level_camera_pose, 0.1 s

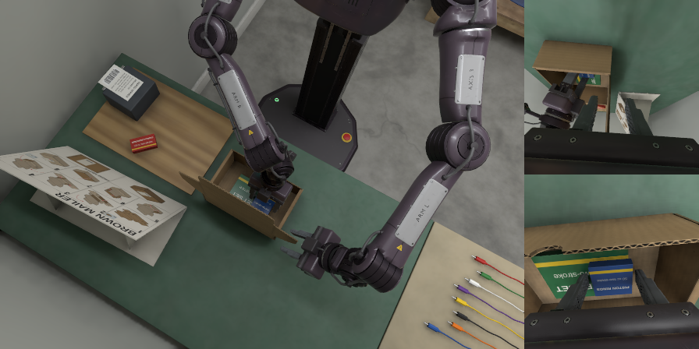R 43 1143 278, -13 97 -22, 86 0 -51, 69. L 105 1018 143, -61 71 36, -51 0 -86, 40. Base. Camera 1974, 3 95 30, 100 -3 0
R511786319487597478586500449069 L526754286439571536449500414040 B500500500

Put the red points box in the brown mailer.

R511784319
